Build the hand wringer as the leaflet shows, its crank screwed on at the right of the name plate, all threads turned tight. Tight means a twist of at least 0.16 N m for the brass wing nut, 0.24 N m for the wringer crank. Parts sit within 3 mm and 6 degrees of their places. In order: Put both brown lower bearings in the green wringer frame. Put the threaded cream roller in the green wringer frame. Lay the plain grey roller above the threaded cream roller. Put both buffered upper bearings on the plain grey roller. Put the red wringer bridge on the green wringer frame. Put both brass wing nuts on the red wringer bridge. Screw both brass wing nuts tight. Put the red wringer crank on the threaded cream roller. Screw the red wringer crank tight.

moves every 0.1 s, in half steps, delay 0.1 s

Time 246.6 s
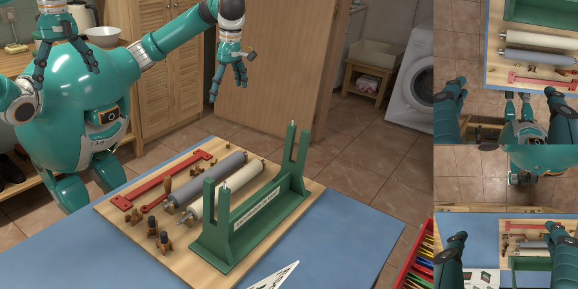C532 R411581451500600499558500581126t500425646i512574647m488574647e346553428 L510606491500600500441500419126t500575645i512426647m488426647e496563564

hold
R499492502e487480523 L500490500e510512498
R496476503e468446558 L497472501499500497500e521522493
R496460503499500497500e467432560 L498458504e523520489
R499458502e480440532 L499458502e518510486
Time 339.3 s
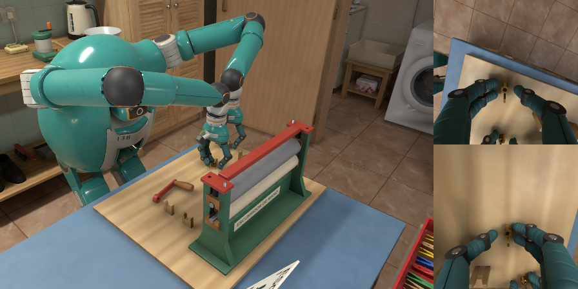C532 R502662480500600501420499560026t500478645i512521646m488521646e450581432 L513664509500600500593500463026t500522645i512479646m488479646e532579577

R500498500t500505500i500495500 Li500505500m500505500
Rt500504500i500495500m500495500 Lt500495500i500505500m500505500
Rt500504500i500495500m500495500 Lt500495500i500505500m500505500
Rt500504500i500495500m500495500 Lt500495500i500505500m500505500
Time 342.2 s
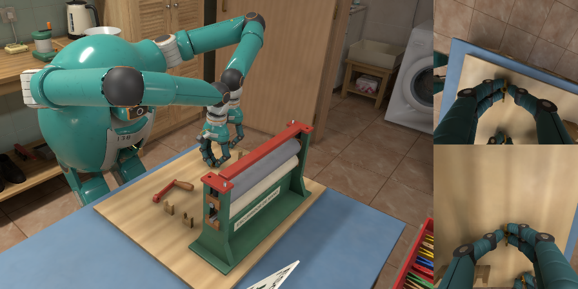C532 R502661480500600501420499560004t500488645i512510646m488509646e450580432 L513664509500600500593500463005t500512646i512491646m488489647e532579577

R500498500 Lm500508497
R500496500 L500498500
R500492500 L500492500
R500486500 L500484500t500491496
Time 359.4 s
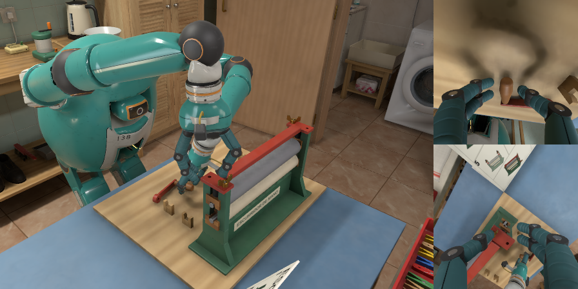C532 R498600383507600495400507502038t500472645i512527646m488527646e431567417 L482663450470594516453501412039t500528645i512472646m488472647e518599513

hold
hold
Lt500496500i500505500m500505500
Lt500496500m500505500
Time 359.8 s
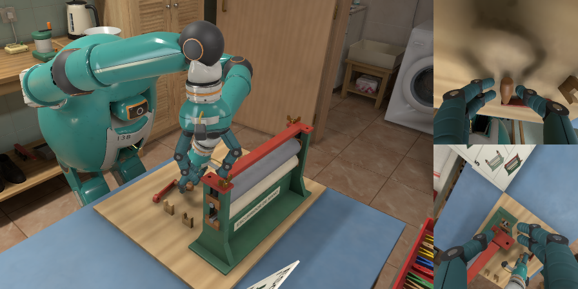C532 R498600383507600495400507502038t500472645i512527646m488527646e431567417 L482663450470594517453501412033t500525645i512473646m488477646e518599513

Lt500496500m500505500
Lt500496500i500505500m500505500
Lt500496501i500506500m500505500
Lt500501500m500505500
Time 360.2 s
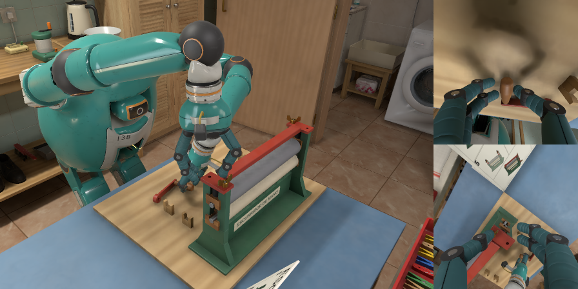C532 R498600383507600495400507502038t500472645i512527646m488527646e431567417 L482663450470594517453501412025t500520645i512474647m488482647e518599513

Li500501499m500505500
Lt500495498i500505498m500503499
Lt500484495i500512496m500510496
Lt500476490i500518494m500516493
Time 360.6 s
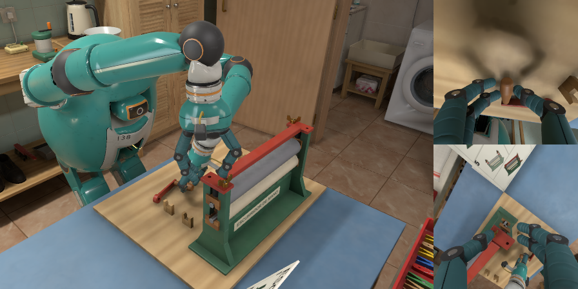C532 R498600383507600495400507502038t500472645i512527646m488527646e431567417 L482663450470594517453501412022t500520645i512477646m488485647e518599513

Lt500477489i500517494m500519491
Lt500484493i500509497m500517493
Lt500485494i500508498m500516494
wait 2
L500498500t500482492i500511496m500518492
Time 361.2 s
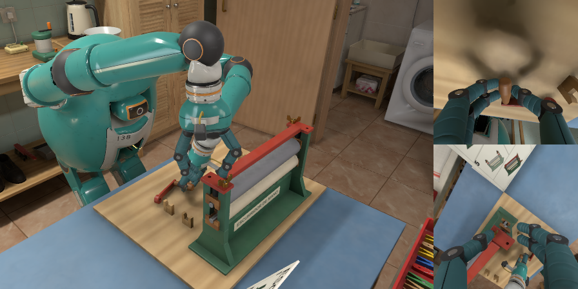C532 R498600383507600495400507502038t500472645i512527646m488527646e431567417 L482663449470594516453500412016t500516645i512482645m488485646e518599512

L500492500t500479490i500513495m500520491
L500478500t500480491i500512496m500519492
L500466500t500485494i500508498m500515494
L498456499502498496500e496466498
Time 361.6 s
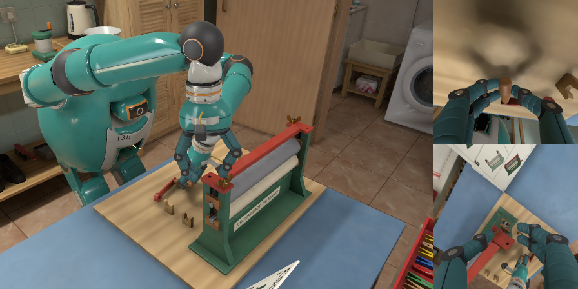C532 R498600383507600495400507502038t500472645i512527646m488527646e431567417 L482660449470594516453500412015t500516645i512482645m488485646e518598513

L497448501503496490500t500484493i500509497m500516493
L496444500505492476500t500481492i500511496m500518492
L496444500506486461500t500479490i500513495m500520491
L494448499506482450500t500478490m500521491
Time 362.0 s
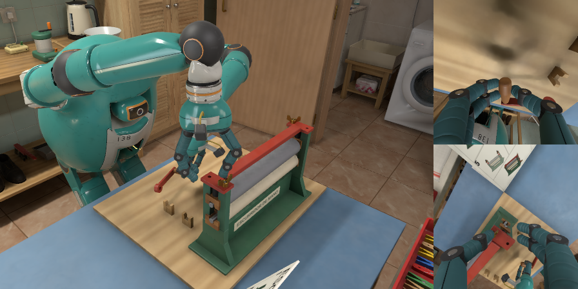C532 R498600383507600495400507502038t500472645i512527646m488527646e431567417 L482649449482597518458509410015t500516645i512482645m488485646e516589512

L494450499507480444500
L495450497504480442500i500513495
L494450499500480440500
L494454499496480440500e423440472
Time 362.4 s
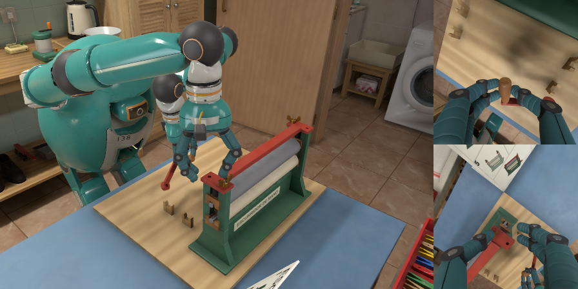C532 R498600383507600495400507502038t500472645i512527646m488527646e431567417 L482639449519596521479525406015t500516645i512482645m488485646e504575505

L494460499494482439500e408436474
L496480500491484440500e410454474
L496504500488484441500
L496530500487486440500
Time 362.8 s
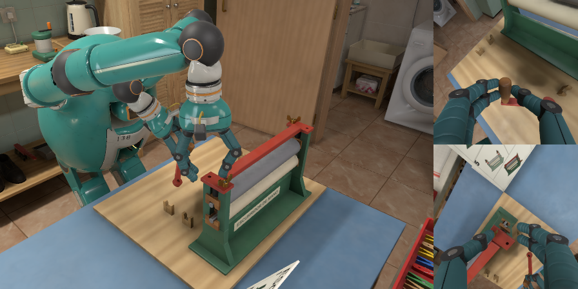C532 R498600383507600495400507502038t500472645i512527646m488527646e431567417 L482632449557579522504525403015t500516645i512482645m488485646e486563499

L496544500484488441500
L497552501482492445500
L498552499481494451500t500481491i500512496m500519492
L498550499488496465500t500486494i500508498m500516494
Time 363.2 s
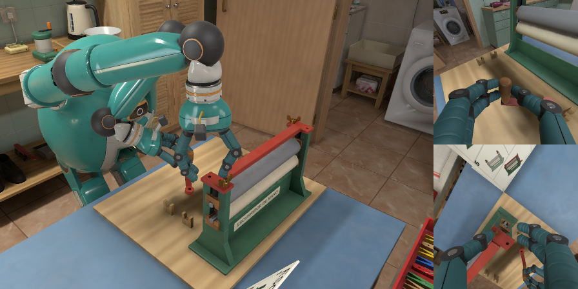C532 R498600383507600495400507502038t500472645i512527646m488527646e431567417 L481641449583551520519508402015t500516645i512482645m488485646e471568491

L498544499493498479500
L500532500i500508497
L499522502i500509497
hold
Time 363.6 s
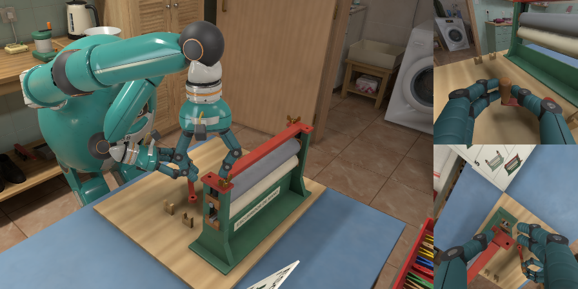C532 R498600383507600495400507502038t500472645i512527646m488527646e431567417 L481649449589540519521500402016t500516645i512482645m488484647e463578487

hold
Lt500484493m500517493
Lt500482492i500511496m500519492
Lt500480491i500513495m500520491
Lt500479490i500514495m500521491
Lt500478490i500515495m500522491
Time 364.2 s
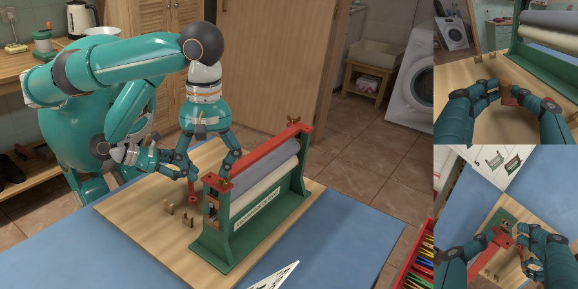C532 R498600383507600495400507502038t500472645i512527646m488527646e431567417 L481650449589541519521501402015t500516645i512482645m488485647e463578486

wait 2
L500504500
L500510500
L500516500
L500520500
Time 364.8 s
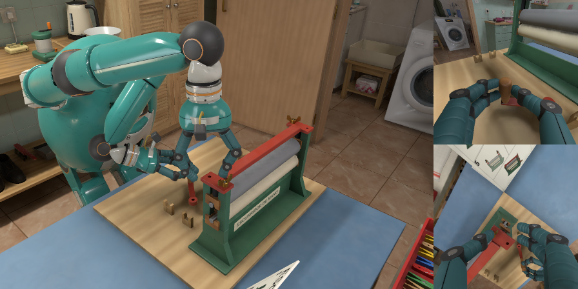C532 R498600383507600495400507502038t500472645i512527646m488527646e431567417 L481651450589541519521501402015t500516645i512483645m488485647e463579486

L500518500
L500514500
L500512500
L500510500
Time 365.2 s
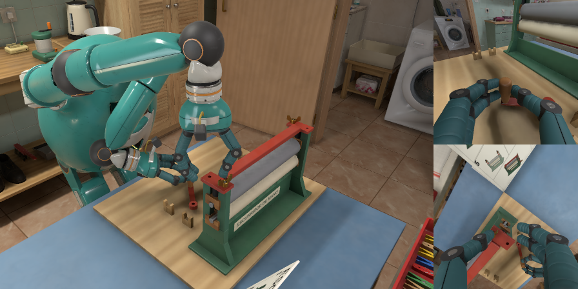C532 R498600383507600495400507502038t500472645i512527646m488527646e431567417 L481654449589541519521501402015t500516645i512483645m488485647e463582486

L500506500
L500504500
hold
hold
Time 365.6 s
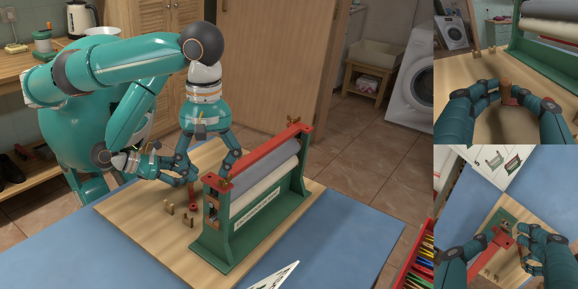C532 R498600383507600495400507502038t500472645i512527646m488527646e431567417 L481656449589541519521500402015t500516645i512483645m488485647e463583485

Lt500488496i500507498m500511496
Lt500499500i500501500m500501500
Lt500501500i500499500m500499500
Lt500502499i500497500m500497500
L500502500t500503499i500496500m500496500
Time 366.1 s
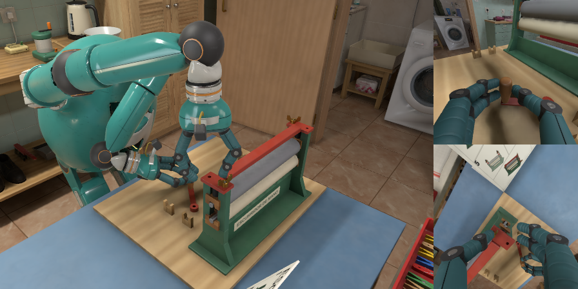C532 R498600383507600495400507502038t500472645i512527646m488527646e431567417 L481656449589541519521500402018t500518646i512482646m488484647e463583485

Lt500508499i500491500m500489499
Lt500511500i500491501m500489500
Li500494501
Lt500504501m500496500
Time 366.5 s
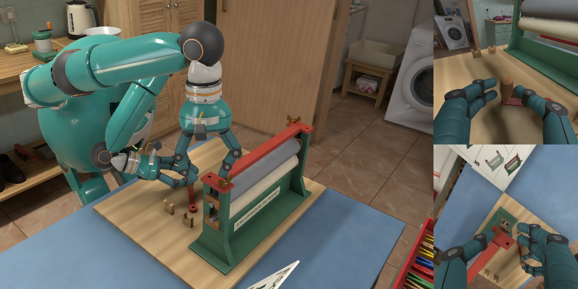C532 R498600383507600495400507502038t500472645i512527646m488527646e431567417 L481656449589541519521501402033t500525645i512475646m488476647e463583485

hold
hold
hold
L496498500
L487494498
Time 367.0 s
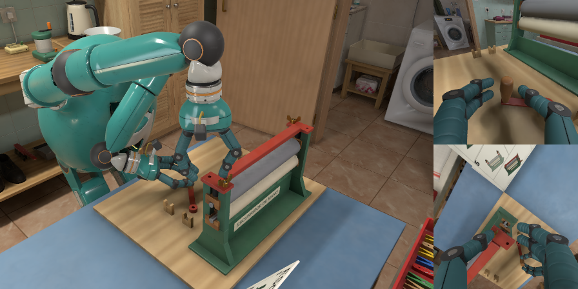C532 R498600383507600495400507502038t500472645i512527646m488527646e431567417 L481656449589541519521501402040t500529646i512472647m488472647e463583485

L478490494498498499500
L474486494496496503500
L474482494492488507500
L481478493485476513500
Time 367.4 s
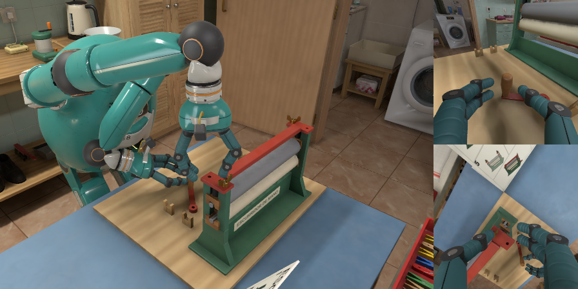C532 R498600383507600495400507502038t500472645i512527646m488527646e431567417 L477654449588542520523499403040t500529646i512472647m488472647e460583485

L494480495475462519500e511480505
L508480497468450525500e523472507
L516478499466440528500e542476509
L520480501468432529500
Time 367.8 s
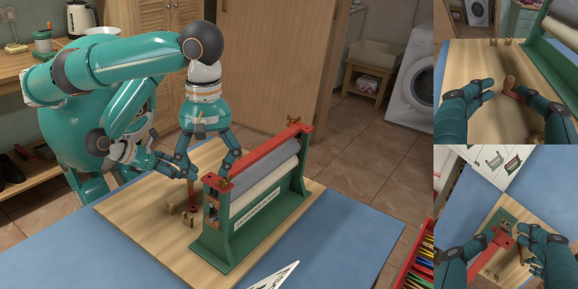C532 R498599383507600495400507502038t500472645i512527646m488527646e431567417 L476649448572560536553487416040t500529646i512472647m488472647e463579486

L522482500472428526500
L522482500478426523500
L522480500483424521500
L524482501489424519500
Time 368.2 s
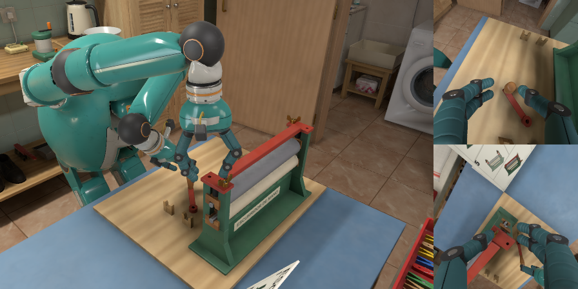C532 R498600383507600495400507502038t500472645i512527646m488527646e431567417 L479646448534579552590488459040t500529646i512472647m488472647e475579489

L521484501494430517500
L517488502498442514500
L513490502499458511500
L508494502499474506500
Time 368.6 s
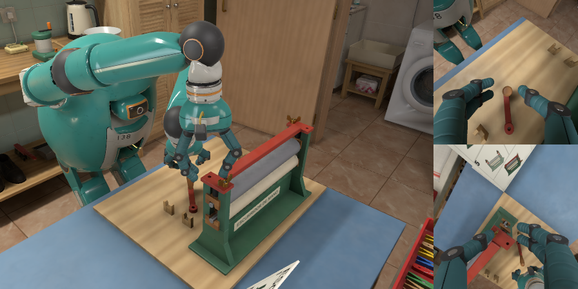C532 R498600383507600495400507502038t500472645i512527646m488527646e431567417 L483643449498583556600498506040t500529646i512472647m488472647e483583490

L504498502501486503500
L500500500500496500500
hold
hold
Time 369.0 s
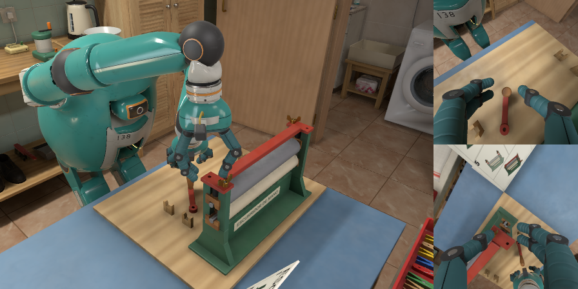C532 R498600383507600495400507502038t500472645i512527646m488527646e431567417 L483642449491583556599500515040t500529646i512472647m488472647e485585491

hold
L503508499
L503518499
L503532499
L503542499500502500500
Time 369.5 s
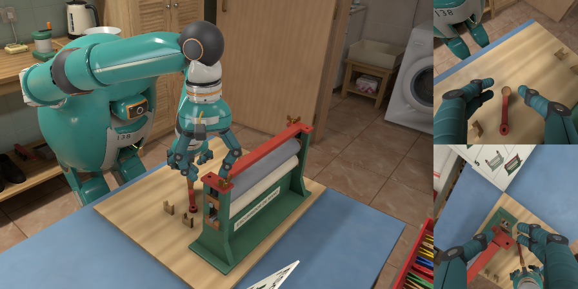C532 R498600383507600495400507502038t500472645i512527646m488527646e431567417 L484644449492583555599500515040t500529646i512472647m488472647e486585491

L503544499
L500538500
L500526500
L500514500
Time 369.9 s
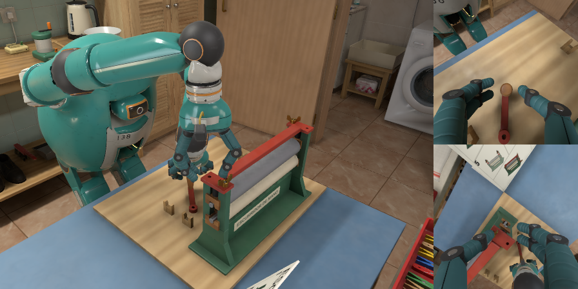C532 R498600383507600495400507502038t500472645i512527646m488527646e431567417 L484652449492583556599500514040t500529646i512472647m488472647e486590490

L500506500
hold
hold
hold
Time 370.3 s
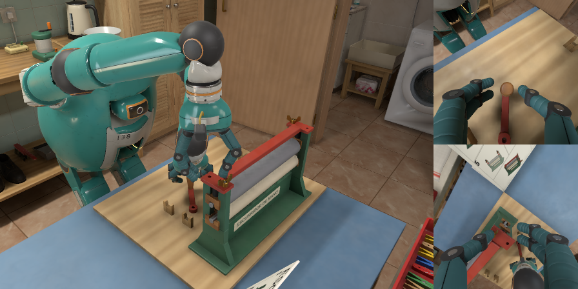C532 R498600383507600495400507502038t500472645i512527646m488527646e431567417 L484654449492583555599500514040t500529646i512472647m488472647e486591490

Lt500494500i500505500m500505500
hold
Lt500494500i500505500m500505500
Lt500494500i500505500m500505500
Lt500494500i500505500m500505500
Lt500494500i500505500m500505500
